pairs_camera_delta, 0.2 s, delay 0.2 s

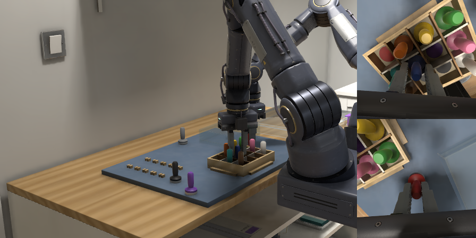R 238 61 1755, 4 97 25, -43 -21 88, 16. L 181 97 1610, 3 97 25, 98 -8 19, 28. Base. Camera 575, -4 -97 -25

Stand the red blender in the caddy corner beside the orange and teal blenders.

R: position x=-2 y=-26 z=-7 rotation rx=-0.1 ry=+0.0 rz=+0.0 grip=-6 | L: position x=-4 y=-30 z=-8
